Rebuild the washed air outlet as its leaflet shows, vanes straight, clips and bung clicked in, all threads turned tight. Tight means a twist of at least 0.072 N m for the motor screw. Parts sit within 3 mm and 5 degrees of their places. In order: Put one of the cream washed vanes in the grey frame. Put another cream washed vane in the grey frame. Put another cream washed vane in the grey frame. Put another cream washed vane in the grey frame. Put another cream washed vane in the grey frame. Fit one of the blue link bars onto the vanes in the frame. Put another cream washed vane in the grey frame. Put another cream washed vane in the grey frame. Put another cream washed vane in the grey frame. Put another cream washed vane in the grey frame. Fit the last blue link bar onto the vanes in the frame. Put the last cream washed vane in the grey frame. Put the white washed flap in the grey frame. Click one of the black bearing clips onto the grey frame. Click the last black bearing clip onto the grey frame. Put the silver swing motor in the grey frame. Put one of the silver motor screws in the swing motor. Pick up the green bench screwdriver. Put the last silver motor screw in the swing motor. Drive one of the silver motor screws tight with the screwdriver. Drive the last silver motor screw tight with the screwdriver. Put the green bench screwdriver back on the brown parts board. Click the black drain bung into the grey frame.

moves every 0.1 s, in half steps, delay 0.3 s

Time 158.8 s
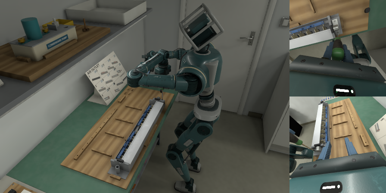C535 R490703598468550420407500537044e573691677 L526697571500600499569501573029e481650511

L499500502500386500500e504480498
L497500500499386502500
L499500502499386502500
L499500502500386500500
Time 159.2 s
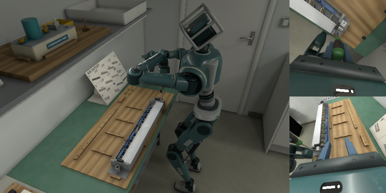C535 R490703598467550420407500537044e573691676 L526697571500600499491501600029e482647511

L497500500500386500500e505478493
L498500499500386500500
L498500499500386500500
L498500499499386502500
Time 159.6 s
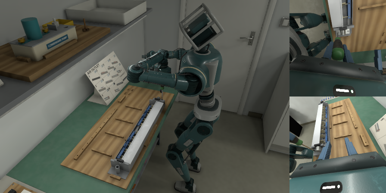C535 R490703598468550420407500537044e573691676 L525697571500600499420501559029e482643510

L498500499499384502500e506472495
L500500497499384502500
R500500500 L501498498502386501500
L501500498502386501500
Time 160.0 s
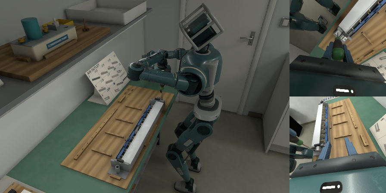C535 R490703598468550420407500537044e573691676 L525698571501600499405501469029e484636508

L500500497500386500500e511472495
L501500498500386500500
L501500498499386502500
L501500498499396502500
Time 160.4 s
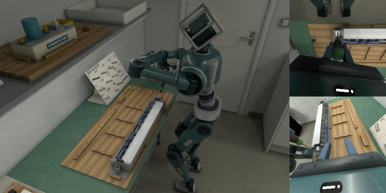C535 R490703598468550420407500537044e573691676 L525698571501600500452501412029e485633507

L500502500500438500500
L500504500500478500500
L500508500
L501512498
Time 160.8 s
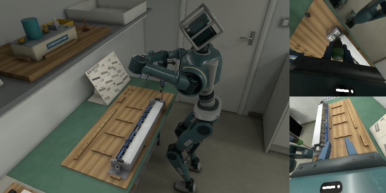C535 R490703598468550420407500537044e573691676 L525698570500600501531500405029e487627507

hold
hold
L498510499498508499500
L498510499498548499500
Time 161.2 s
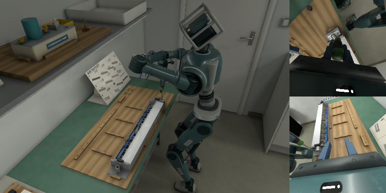C535 R490702598467550420407500537044e573691676 L525698570500600501540501409029e487627507

L498510499498592499500e490522500
L498510499500614497500e490526500
L497510500500618497500e489532502
L497510500500620497500e489532502
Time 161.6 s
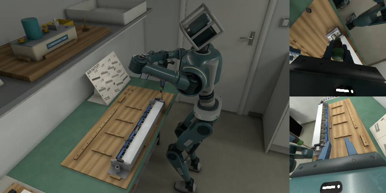C535 R490703598467550420407500537044e573691676 L525698571500600501527501404029e487628507

L499510502500620497500e489530502
L500510500501618498500e493530507
L502510501501618498500e493528507
L500510503501620498500
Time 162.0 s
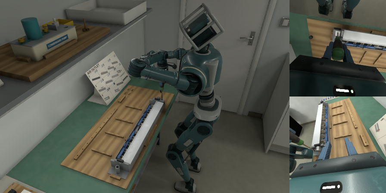C535 R490703598467550420407500537044e573691676 L525698571501600500446501416029e485633507

L500510503500620497500
L502510501500618497500
L502510501501618498500e495524507
L503510500501620498500e495522504
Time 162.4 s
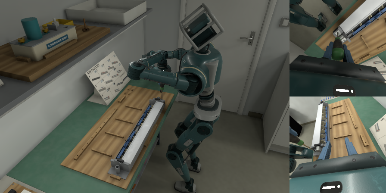C535 R490703598467550420407500537044e573691676 L525698571501600499401501487029e483638508

L503510500500620497500e495524507
L503510500500618497500e495526507
L503510500500618497500e495524504
L501510498500620497500e496522502
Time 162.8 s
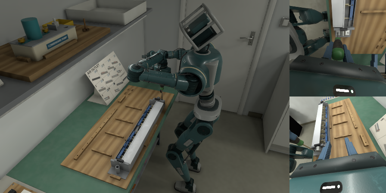C535 R490703598467550420407500537044e573691676 L525698571501600499426501567029e482642510

L501510498500620497500e496526502
L502510497500618497500e496524499
L502510497500618497500e497520500
L502510497500620497500e497520498
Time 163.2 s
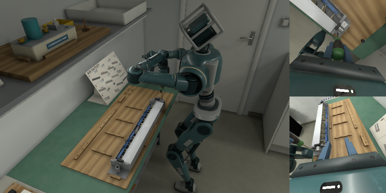C535 R490703598467550420407500537044e573691676 L525698571500600498503502600029e482646511

L500510497500610497500
L500506497500562497500
L501502498500510497500
L501498498
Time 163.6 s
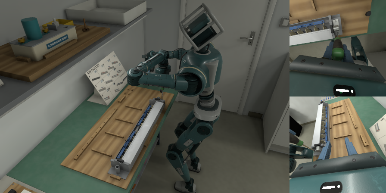C535 R490703598467550420407500537044e573691676 L526698571499600499578502563029e481649512

L500494500498488499500
L502492501498452499500
L502496501499410502500
L499500502499390502500
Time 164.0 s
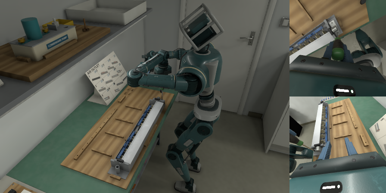C535 R490703598468550420407500537044e573691676 L525698571499600500590501543029e481650511

L499500502499386502500e501480496
L497500500499386502500
L499500502499386502500
L499500502499386502500e502478494
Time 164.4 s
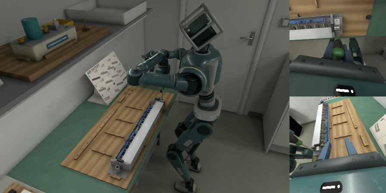C535 R490703598468550420407500537044e573691676 L526697571500600498554501584029e481648511

L497500500500386503500
L497500500500386503500
L498500499500386500500
L498498499500386500500e506476492
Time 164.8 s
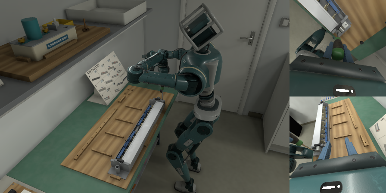C535 R490703598468550420407500537044e573691676 L525698571501600498463502593029e482642510

L498500499499386502500
L498500499499386502500
L498500499499384502500
L500500497500384500500e509472491
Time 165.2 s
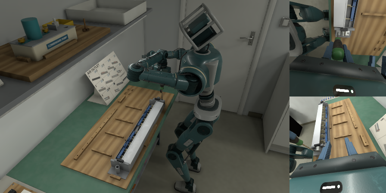C535 R490703598468550420407500537044e573691676 L525698571502600499410502543029e483639509

L500500497500386500500
L500498497499386502500
L501500498499386502500
L501500498499386502500e511470498
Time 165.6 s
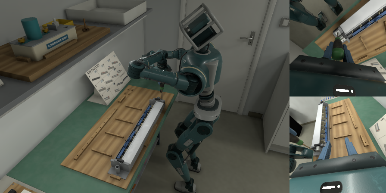C535 R490703598468550420407500537044e573691676 L524698571502600500408501460029e484634508

L503500500499386502500
L503500500499386502500
L501500498500392503500
L501502498500432500500
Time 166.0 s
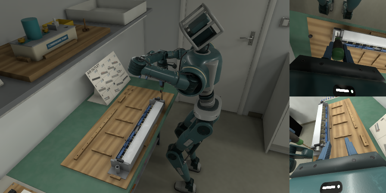C535 R490703598468550420407500537044e573691676 L525698570501600500469501405029e486629507

L501504498500476500500
L498508499500496500500e503496502
L500512497
L500510500
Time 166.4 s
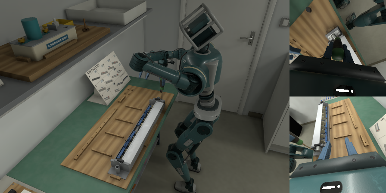C535 R490703598468550420407500537044e573691676 L525698570500600501540501408029e488624507

hold
hold
hold
L498510499498548499500
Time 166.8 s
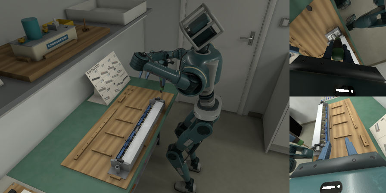C535 R490703598467550420407500537044e573691676 L525698570500600501540501408029e489623507

L498510499498596499500
L498510499500616497500
L498510499500620497500e489532505
L499510502498620499500e489524505
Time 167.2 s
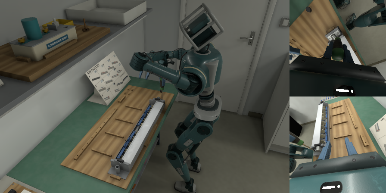C535 R490703598467550420407500537044e573691676 L525698571500600501528501404029e488624508

L499510502498618499500
L499510502498618499500
L500510500501620498500
L502510501501620498500e493528507
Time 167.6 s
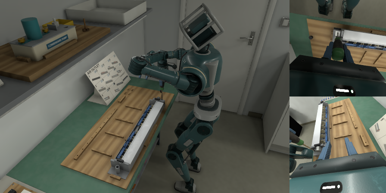C535 R490703598467550420407500537044e573691676 L525698571501600500446501416029e486630508

L502510501500618497500e494524508
L502510501498618499500e493524507
L502510501500620497500e492528504
L503510500500620497500e494526505
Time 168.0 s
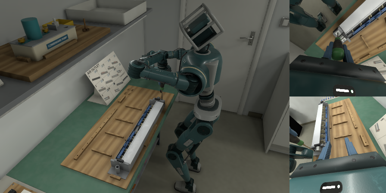C535 R490703598467550420407500537044e573691676 L525698571500600500401500487029e484635509

L503510500500618497500e493524503
L503510500500618497500
L501510498500620497500
L501510498500620497500
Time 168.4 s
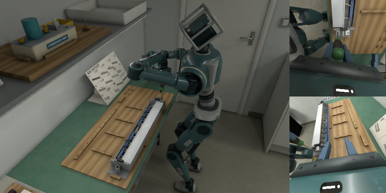C535 R490703598468550420407500537044e573691676 L525698571500600499434501575029e483640510

L502510497500614497500e496522499
L501510498500586497500
L501510498500558497500
L501510498500544497500
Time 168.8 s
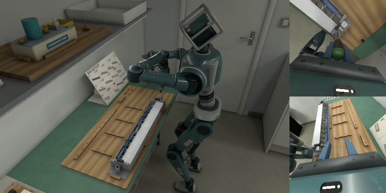C535 R490703598467550420407500537044e573691676 L526698571499600499514501599029e482645511

L501510498501540498500
L501510498500540497500
L501510498500546497500
L501510498500572497500
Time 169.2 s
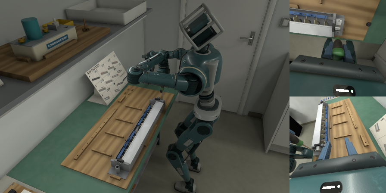C535 R490703598467550420407500537044e573691676 L526698571499600499550501586029e482646511

L501510498500592497500e496516495
L501506498
L501502498498510499500
L501498498498494499500
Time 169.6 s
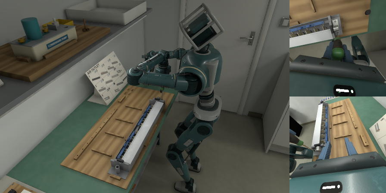C535 R490703598467550420407500537044e573691676 L526698571499600500579501561029e481648511

L501494498498490499500
L500492500500452500500
L502496501500410500500
L500500503500390500500
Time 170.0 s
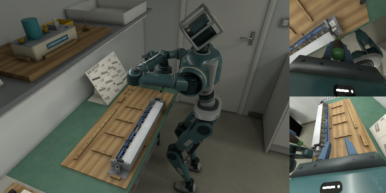C535 R490703598468550420407500537044e573691676 L526698571499600500590501543029e481648511

L499500502500386500500e504478498
L499500502499386502500
L499500502499390502500
L499500502500416500500
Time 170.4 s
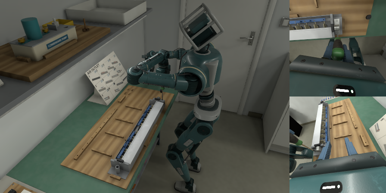C535 R490703598468550420407500537044e573691676 L526698571499600499554501584029e482646511

L499500502500446500500
L499500502500460500500
L500500500500462500500
L500500500500462503500e503486500
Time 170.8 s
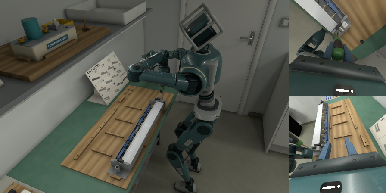C535 R490703598468550420407500537044e573691676 L526698571500600499482501598029e482642510

L500500500500458503500
L499500502500432500500
L497498500500402500500e505480493
L497498498500388500500
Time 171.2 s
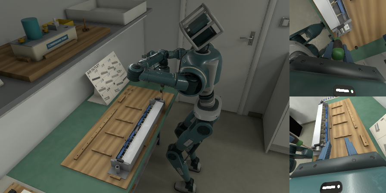C535 R490703598468550420407500537044e573691676 L525698571500600499454501589029e483640510

L498500499500386500500
L498500499500386500500e507474493
L498500499499386502500
L498500499499386502500
